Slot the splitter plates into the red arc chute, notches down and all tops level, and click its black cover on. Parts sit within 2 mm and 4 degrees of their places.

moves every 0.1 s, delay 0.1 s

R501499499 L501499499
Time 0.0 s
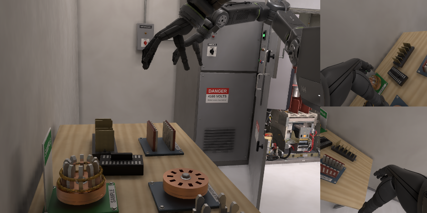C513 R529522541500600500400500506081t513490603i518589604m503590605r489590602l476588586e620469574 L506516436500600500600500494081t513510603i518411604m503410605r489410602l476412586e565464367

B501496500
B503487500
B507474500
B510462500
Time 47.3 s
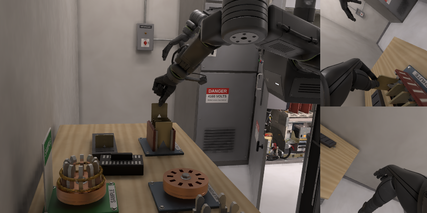C513 R519522592500600500400500506081t513490603i518589604m503590605r489590602l476588586e610469624 L504554502464593500530512405000t512465605i514455606m506462553r492464548l482465543e546489412

L502507499
L501509500t503489496r500499499e498506500
L501513500e497509501
L501517500e496512502
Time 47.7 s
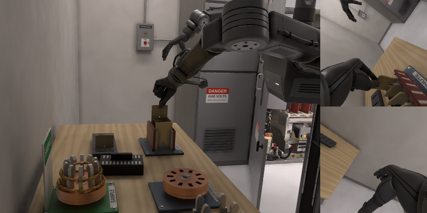C513 R519522592500600500400500506081t513490603i518589604m503590605r489590602l476588586e610468625 L504557502463593501530514406000t513465605i514455606m506462553r492464547l482465543e546492412

L501520499e496515502
L502521499
L501519499
L502515499
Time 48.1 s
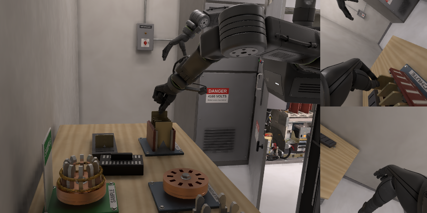C513 R519522592500600500400500506081t513490603i518589604m503590605r489590602l476588586e610469625 L504563502463593501530514406000t513465605i514455606m506462553r492463547l482465543e545497412

hold
hold
L501501500
hold
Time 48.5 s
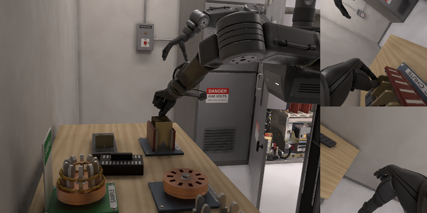C513 R519522592500600500400500506081t513490603i518589604m503590605r489590602l476588586e610469624 L504566501463593502530514406000t513465605i514455606m506462553r492463547l482465543e545499412

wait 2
Lt502491497i501509497
L501500500t500497499i500503499
L500500501t500501500i500499500
L500500502t500501500i500499500
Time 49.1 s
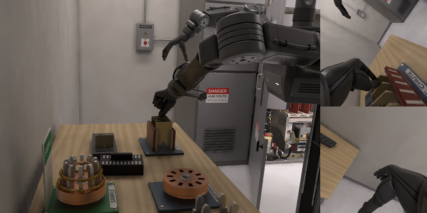C513 R519522592500600500400500506081t513490603i518589604m503590605r489590602l476588586e610469624 L504566502463593501530514406000t512466605i513454606m506462553r492463547l482465543e544499412

L500500502t501502500i500498500
L499498502t501502500i500497500
L494492500t501505500i500495500m500500501r500501501l500500501
L487486496t500507499i499494500m500501504r500500503l500501503
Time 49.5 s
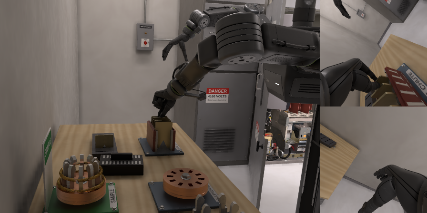C513 R519522592500600500400500506081t513490603i518589604m503590605r489590602l476588586e610469624 L504565502463593501530514406001t513470605i514451606m506462553r492464547l482465543e544498413

L476483487t500507498m500501503r500501504
L466483477500500500500t500503499i499498499m500501506r500503504l501502505
L459493464499500499500r500502505
L455503454498500499500t500499501m499499503r500500503e503476504
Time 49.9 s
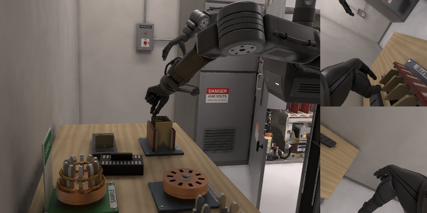C513 R519522592500600500400500506081t513490603i518589604m503590605r489590602l476588586e610469624 L495561498464593501530513405007t513476604i513448605m506464559r492466552l482467548e545491413

L452512446498500499500m499500502r500500503e502492500
L451516444498499499500t500499500m500500502l500500501e502521490
L450519447498499500500m500500502e500541488
L451522454498500500500e497554492
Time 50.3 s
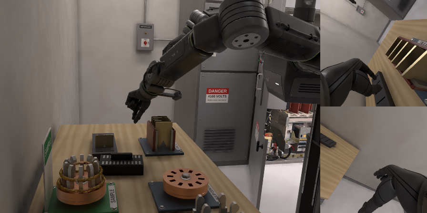C513 R519522592500600500400500506081t513490603i518589604m503590605r489590602l476588586e610468625 L479565483465594499531510405006t513474605i513447605m505464561r492466555l482467550e546493412

L455525464m500500501e493551502
L460524476
L469521486
L477515492
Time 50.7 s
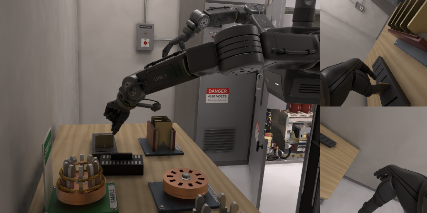C513 R519522592500600500400500506081t513490603i518589604m503590605r489590602l476588586e610469624 L466573474465594498530509405006t513474604i513447605m505464562r492466555l482467550e544507413

L487510496500500500500
hold
hold
Lt500498500i500502500
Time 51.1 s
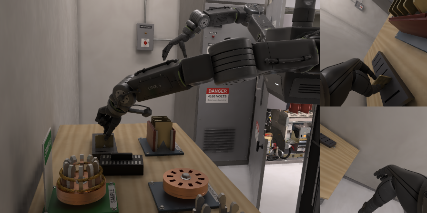C513 R519522592500600500400500506081t513490603i518589604m503590605r489590602l476588586e610469624 L462575473466594498530509405006t513474604i513447605m505464562r492466555l482467550e542511415

Lt500496500i501504500
Lt500496500
Lt500496500i501504500
L501499499t500496500i500504500
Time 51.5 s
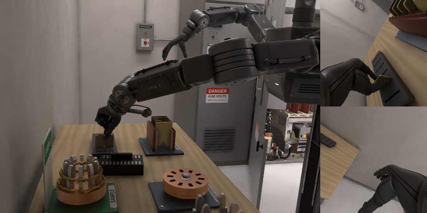C513 R519522592500600500400500506081t513490603i518589604m503590605r489590602l476588586e610469624 L462575473465594498530509405000t513470604i514451605m505464562r492466555l482467550e542511415

Lt500496500i500504500
Lt499496500i500504500
Lt499496500i500504500
Lt500498499i500502499
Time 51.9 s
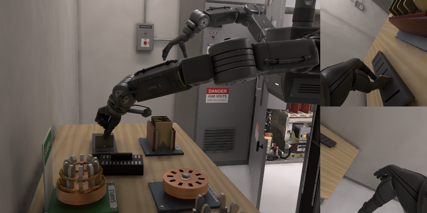C513 R519522592500600500400500506081t513490603i518589604m503590605r489590602l476588586e610469624 L462575473465594498530509405000t512467605i514454606m505464562r492466555l482467550e542511415

Lt501494497i501507497m500500498r500500499l500500499
Lt502492497i502509496m500500497r500500497l501500498
L501499500
Lt501491497m500500497l501500498
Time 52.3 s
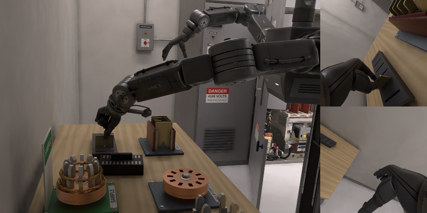C513 R519522592500600500400500506081t513490603i518589604m503590605r489590602l476588586e610469624 L462575473465594498530509405000t513467604i514455605m505464560r492466553l483467548e542511415

Lm500500497r500500498l500500498
Lr500500498l500500498
hold
Lm500500497r500500498l500500498
L501498500
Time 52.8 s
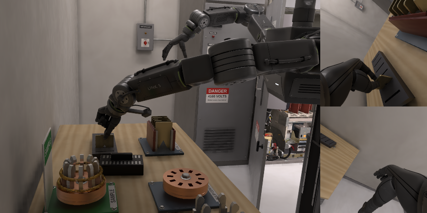C513 R519522592500600500400500506081t513490603i518589604m503590605r489590602l476588586e610469624 L462575473465594498530509405000t513466604i514455605m505463557r492466550l482467546e542511415

L501491500
L502481500m500499498r500499498l500499499
L504467503
L509457510e502472496
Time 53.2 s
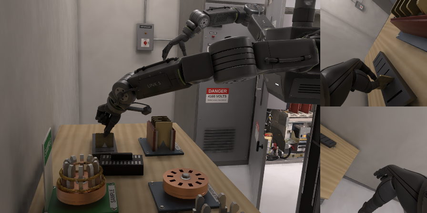C513 R519522592500600500400500506081t513490603i518589604m503590605r489590602l476588586e610469624 L462571473465594498530509405000t513466604i514455605m505463554r492466548l482467544e543509415

L519456524e502461499
L529460539r499499499l500499499
L538466551
L542470556
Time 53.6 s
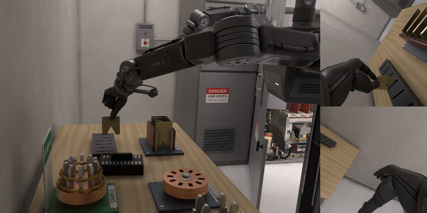C513 R519522592500600500400500506081t513490603i518589604m503590605r489590602l476588586e610469624 L469559482465594498530509405000t513466604i515455605m505462553r492465547l482466543e543496415

L545473557e498457520
L548477555e498470517
L553486547e500483509
L557497537
